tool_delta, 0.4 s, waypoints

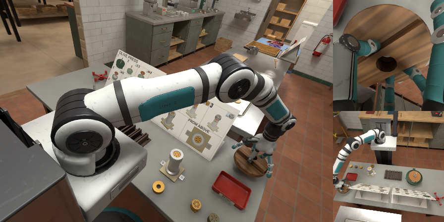R 519 643 507, 0 100 0, 78 0 63, 49, tips 0 -34 146, 93 -30 143, 16 27 145, -16 27 145, -94 -30 143. Base. Camera 739, 9 63 77, 99 -14 0

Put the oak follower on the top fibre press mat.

R479414430500500499485t500526488i496502502m496479492r503480493l505501502 B500500500
